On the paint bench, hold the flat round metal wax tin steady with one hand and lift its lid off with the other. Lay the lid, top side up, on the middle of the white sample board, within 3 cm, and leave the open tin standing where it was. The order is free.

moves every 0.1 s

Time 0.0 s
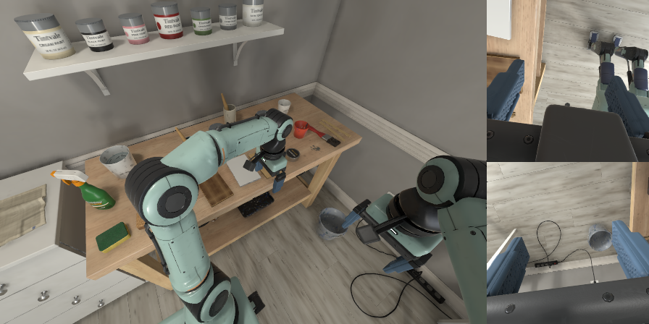C549 R568605283500600500450500587094e549567213 L521628343500600500550500413094e468562291

hold
R498503505501503502500 L503501505501500499500
R495508512503508506500 L508503513502500497500
R491516524506515511500 L515506525503500495500
R487522534508522516500 L521508536504500493500
R483529545510526519500 L528511547504500492500
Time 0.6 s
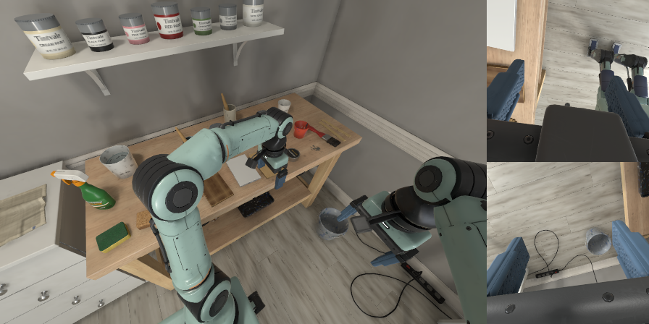C548 R566608288491599505462492592094e550568216 L525629349504600502550500413094e471563294

R480535554511528521500 L534513556505500491500
R479538560512529521500 L537515562505500491500
R478540564512529521500 L539516566506500491500
R479540565512529521500 L540517566506500491500
R479540566512529521500 L540518566506500490500
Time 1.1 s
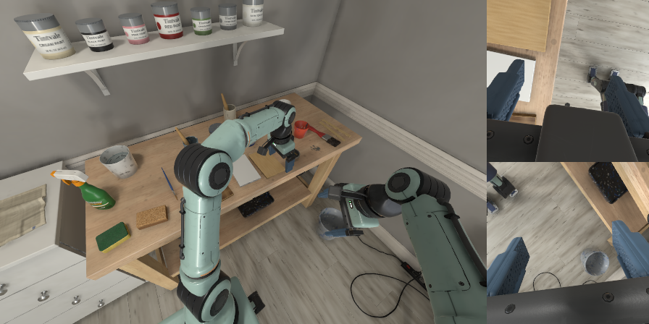C549 R559623309472593525498474597094e555575223 L537636370514599508550500414094e483572309

R481540566512529521500 L539520566506500490500
R482539567511529521500 L539522566506500490500
R483539567511529521500 L538526564506500490500
R484539567512529521500 L537531562506500491500
R486539567512529521500 L534534556506500491500
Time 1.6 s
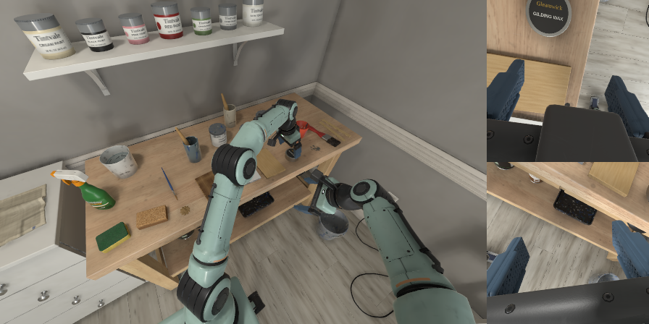C549 R551640337462576553547467582094e557582234 L553646398528595516550500414094e497589325

R488538567512529521500 L529535548506500490500
R489537568512529521500 L523534537506500490500
R491537568512529520500 L516531527506500490500
R492534564512530520500 L511526517505500491500
R495530558512529520500 L507521511505500493500
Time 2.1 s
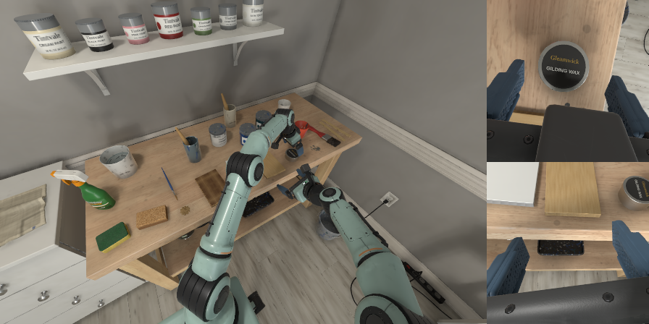C549 R546655363469556577582475551094e559597248 L562659412539589523550500414094e502604334

R497525549512529521500 L504514505503500495500
R500520540512529521500
R502514531510527519500
R504509522509523516500
R504504514506516511500
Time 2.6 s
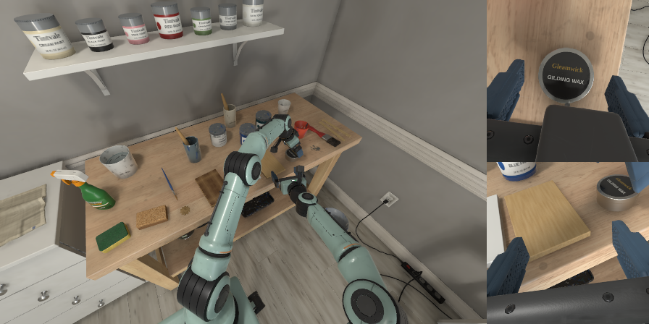C549 R546663379488538592599495515094e566617255 L563662414543587525550500414094e500604335

R503502507504509506500
hold
hold
hold
hold
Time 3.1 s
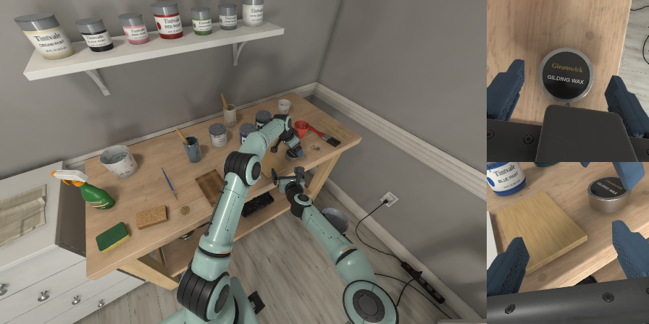C548 R547661381494534594600500506094e567621255 L564660413543587525550500413094e500602335

L502507501
L504513502
L506518503
L506519503
L505516502
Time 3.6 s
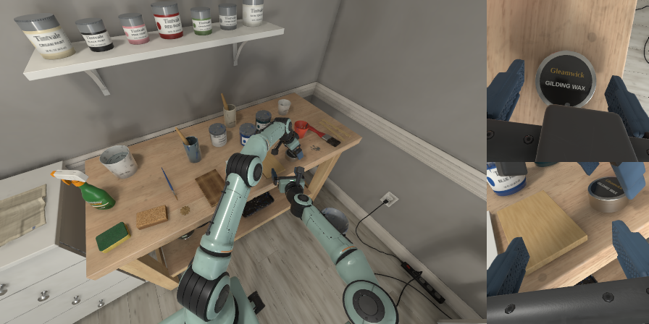C549 R546663381493534594600500507094e568624256 L565667415543587525550500414094e502606336

L504512501
L503508501
hold
L501502501
hold
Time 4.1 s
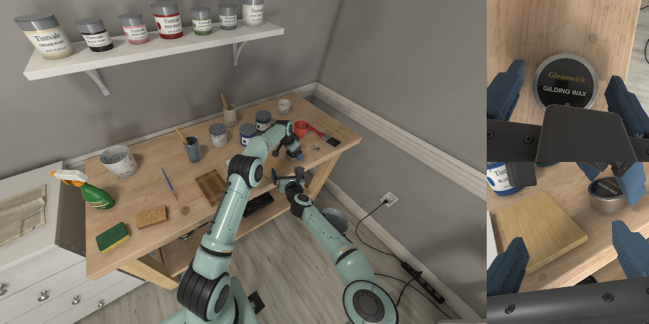C549 R546663381493534594600500507094e568623256 L566670415543587525550500414094e503609336

L500501500500500500460
L500500500500500500460
L500500500500500500460
L500500500500500500490
L500499500500500500490
L499493499500503500490
R499500500 L498486497500506500500
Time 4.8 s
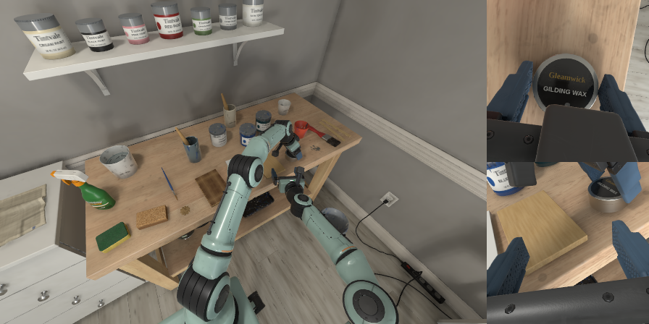C549 R546663381493534594600500507094e567623256 L566670415543587524549500413077e503609336

R499500499 L492478491500511500500
L484476483500514500500
R499501498 L473479473500515500500
L465486466500516500500
R498501498 L463491463500516500500
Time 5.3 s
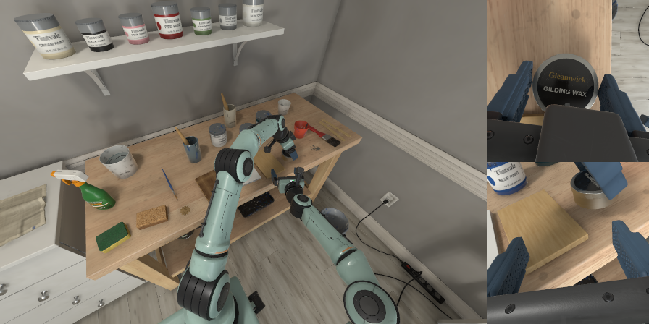C549 R546664381493534594600500507094e568624255 L559662408547587517535500406077e494599334

R498501500 L466495465500517500500
R498503508 L472497471500517500500
R499506518 L479498477499517500500
R498509529 L485499485499514500500
R498511534 L491499490499511500500
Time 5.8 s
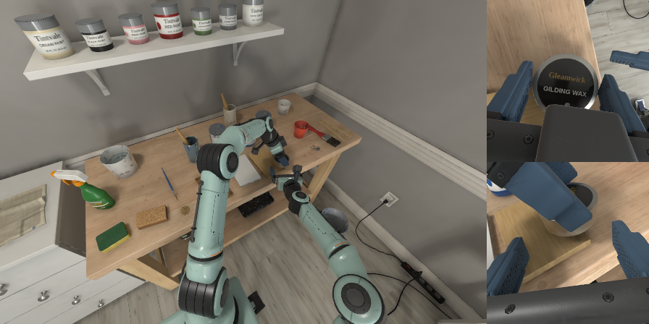C548 R546664386494534594600500506094e563623258 L548659396550587505510500401077e484588330

R498510533 L495500495500507500500
R499507529
R499503521
R498500513
hold
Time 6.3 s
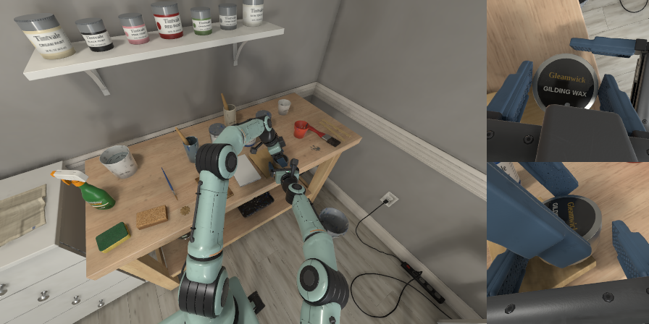C549 R545666395494534594600500507094e547627267 L547659395550587503506500400077e484589330

hold
R501500501
R500500501500500500460 L500499500
R500500501500500500460
R500500500500500500460
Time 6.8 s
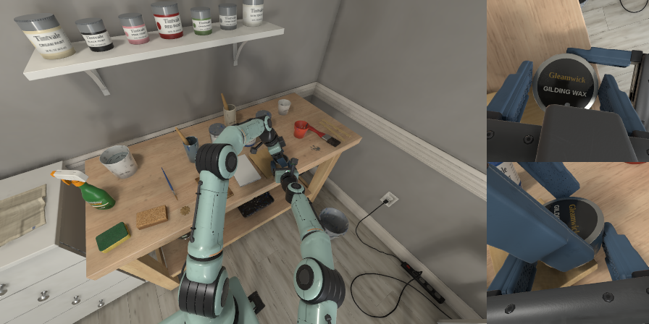C549 R544668396493534594600500507071e545629268 L547661396550587503507500400077e484591330

R501500500500500500460
R501501499500500500490
R501501500500500500490
R500501500500501500490
hold
hold
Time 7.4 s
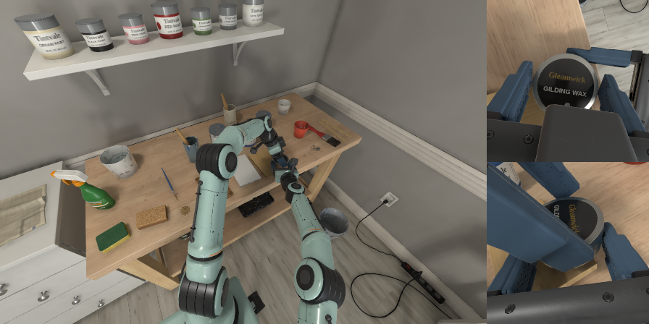C549 R545668396493534594600500507071e546629268 L547661396550587503507500400077e484591330

hold
R501500500500500500500
hold
hold
R500500500
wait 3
L500495500
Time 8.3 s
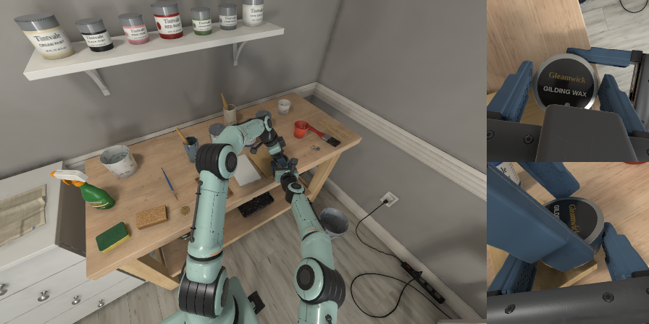C549 R545668396493534594600500507071e546629268 L547661396550587503507500400077e484591330

L500490500
L500483500
L499476500
L495472499
L488473499
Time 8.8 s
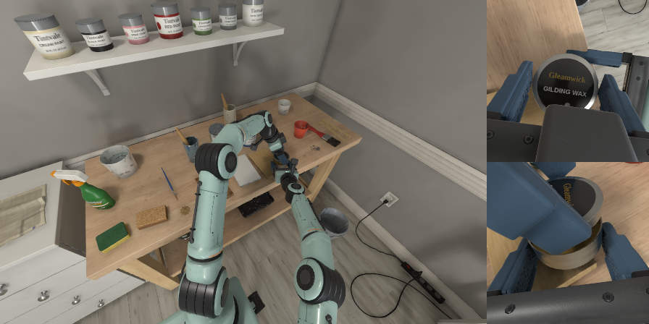C549 R545668396494534594600500507071e546630268 L547655396550587504507500400077e483589329

L475477498
L461484497
L448496495
L440506494
L437514493
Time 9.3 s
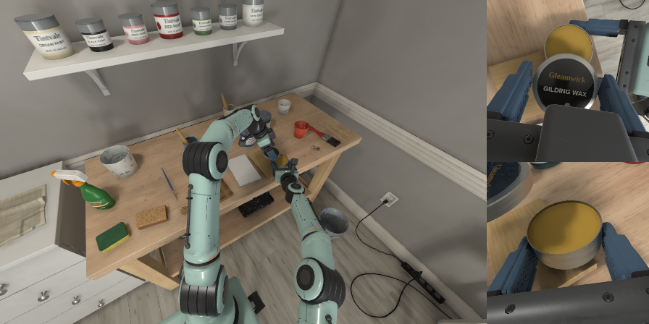C549 R545668396493534594600500507071e546629268 L532649394550587504507500400077e477583324

L438520491
L440526490
L443531490
L450534491
L460536493
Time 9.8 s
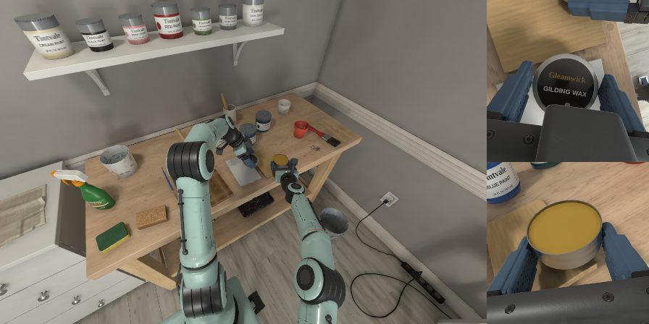C548 R545666395494534594600500506071e545627268 L510657391550587503506500400077e470578320

L474534495
L486531497
L494524499
L498518500
L500511500
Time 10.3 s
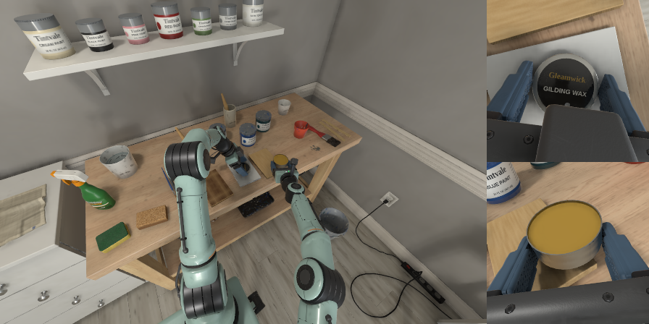C549 R545668396494534594600500507071e546629268 L502670389550587503507500400077e468583323

L500506500
hold
hold
L500501500
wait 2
L500501500500500500517
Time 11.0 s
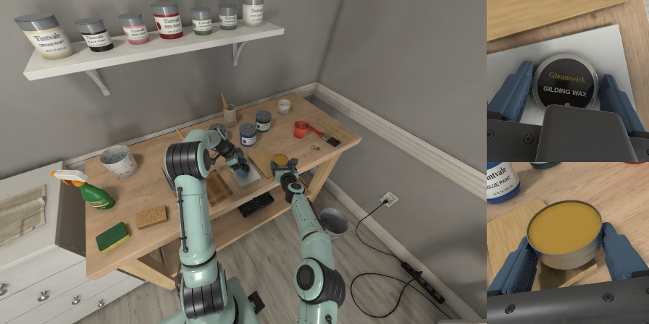C548 R545666395494534594600500506071e545627268 L503670390550587503506500400077e468581323

hold
hold
hold
L500496500
L501487500
L505476501
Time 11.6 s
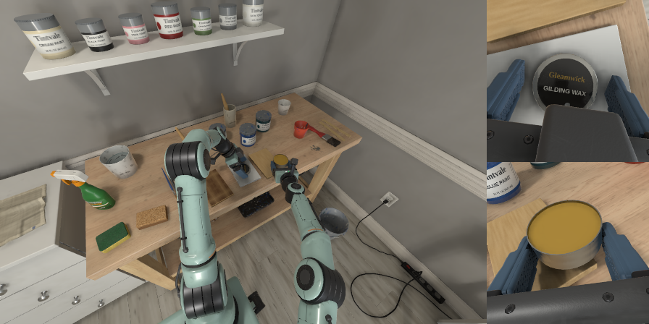C549 R545668396494534594600500507071e546629268 L502671389550587503507500400094e468583323

L514465502
L527462505
L543464507
L555469510
L563474511
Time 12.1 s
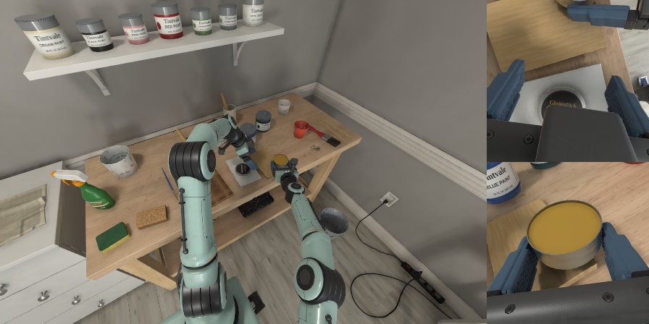C548 R545666395494534594600500506071e545627268 L516655392550587503506500400094e472579321

L567480510
L569485509
L567493507
L561502505
L548512503
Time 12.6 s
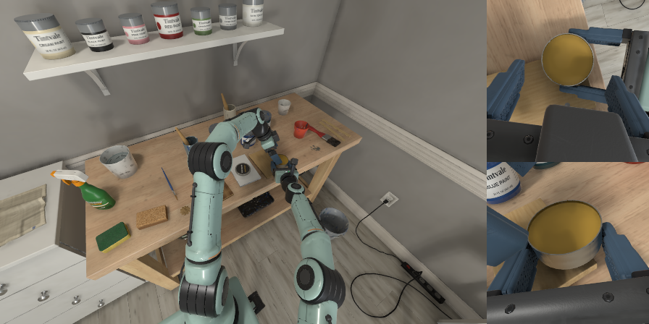C549 R545668396494534594600500507071e546629268 L541653395549587503507500400094e481586326

L531521502
L516524501
L505522501
L501516500
L500510500
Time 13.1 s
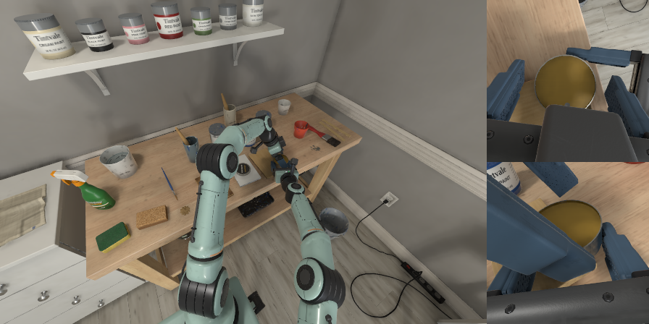C549 R545668396494534594600500507071e546629268 L547661396550587503507500400094e484590330

L500506500
hold
hold
hold
L500500500500500500460
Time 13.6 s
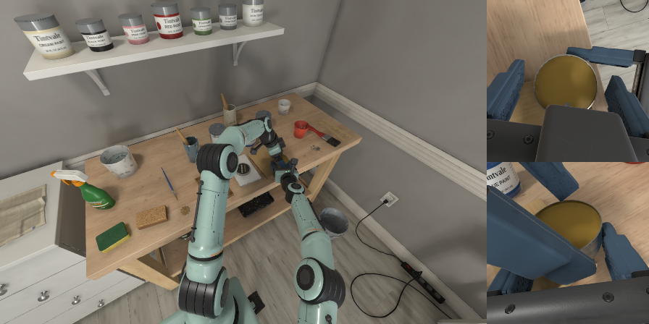C549 R545668396494534594600500507071e546629268 L547662396550587503507500400094e484591330

L500500500500500500460
L500500500500500500460
L500500500500500500490
L500500500500500500490
L500500500500500500490
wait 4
R500500500500500500523
hold
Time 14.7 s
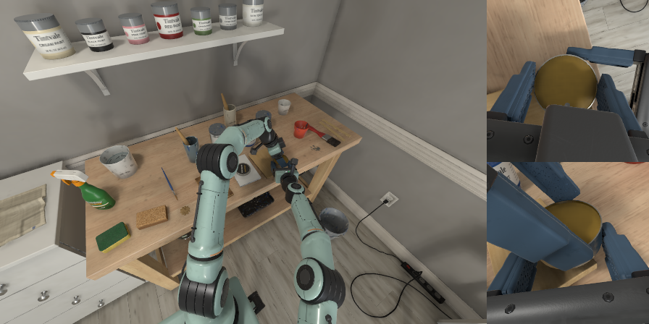C549 R545668396494534594600500507079e546629268 L547662396550587503507500400071e484591330

hold
hold
R502500494
R502497484
R503490469e554486473 L501499501500498500500
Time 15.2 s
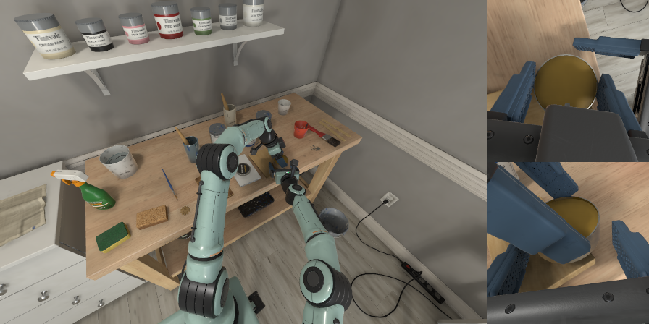C549 R546667393495535594600500506094e548627267 L548660395550587503506500400071e484589330

R503482456e564481463 L504499504500496500500
R502476449e561478458 L510500510500492500500e504505504
R501477448 L518501518500488500500
R501481456 L528502527500485500500
R501488465 L536503535500484500500
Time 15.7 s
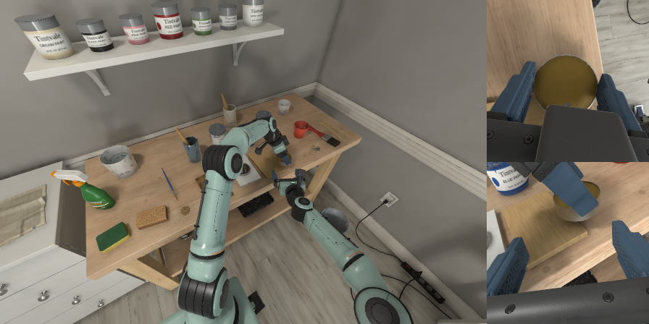C548 R546659375495534594600500506094e570620252 L553661401549587509519500402071e487592332

R501493477 L538506538501483500500
R501497487 L537510536501483499500
L530515529501483499500
L521518521500483499500
L511519513500485500500
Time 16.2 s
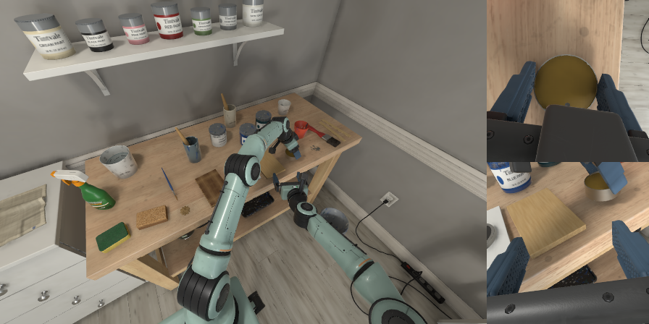C549 R546659371494534594600500507094e575619248 L564667413546587519539500408071e500608337

L505516507500487500500
L501511503501491500500
L500507501
L499504500
hold
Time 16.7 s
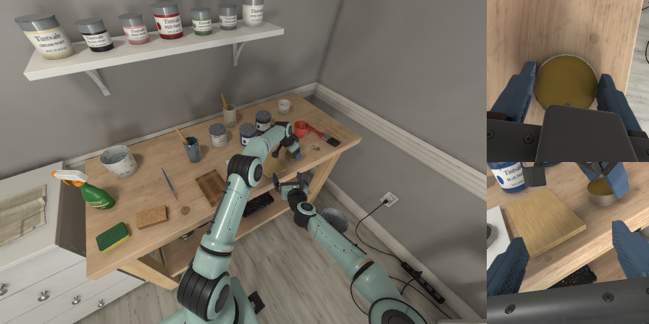C548 R547657370494534594600500506094e575617247 L566669415544586525550500413071e502607337

hold
hold
L500502500499500500523
hold
hold
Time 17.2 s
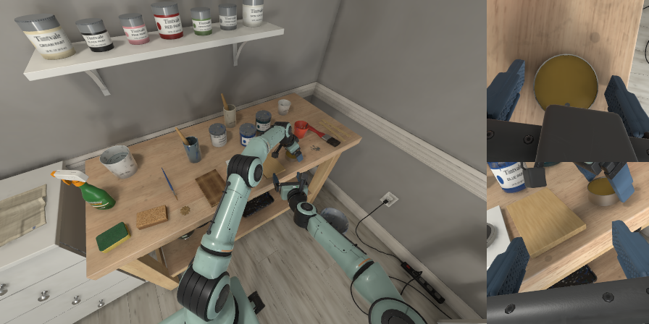C548 R547657370494534594600500506094e574617247 L566670415544587525550500413094e502607337

hold
L500498499
L498490498
L497480496
L499466491
L503456484
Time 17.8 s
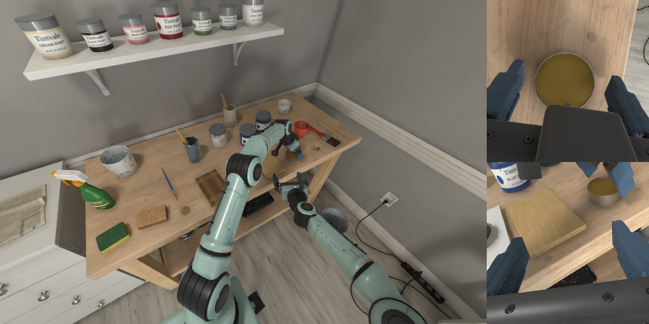C549 R547659371494534594600500507094e575619248 L565667414543587525550499414094e501606336

L510453476
L516457470
L518466472
L516475477
L510485486
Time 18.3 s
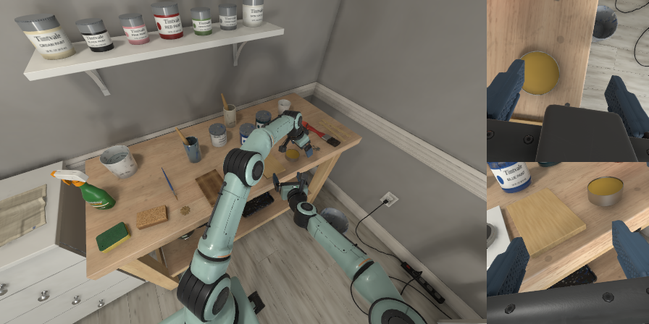C548 R547657371494534594600500506094e575617247 L571650404544587525550500413094e501593329

hold
L501498497
hold
hold
hold
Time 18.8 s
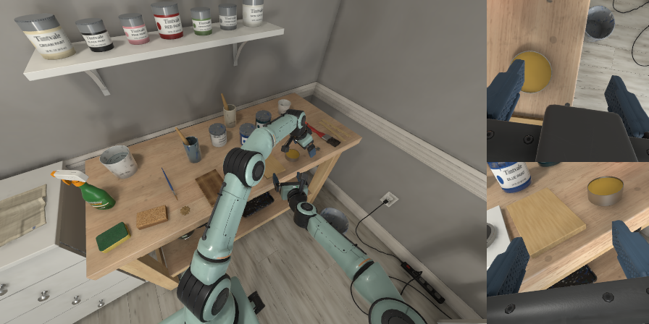C549 R547657370494534594600500506094e575617247 L572648402544587524550500413094e501591328

hold
hold
hold
hold
hold
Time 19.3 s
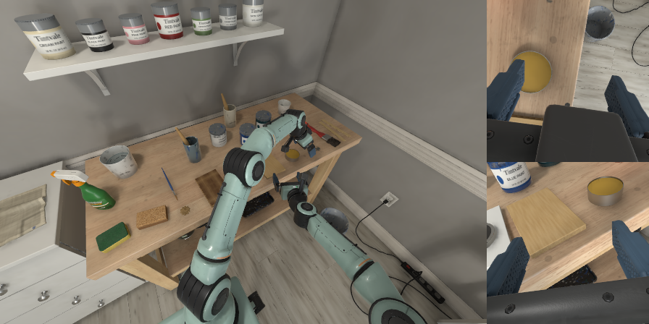C549 R547657370494534594600500506094e575617247 L572648402544587524550500413094e501591328

done
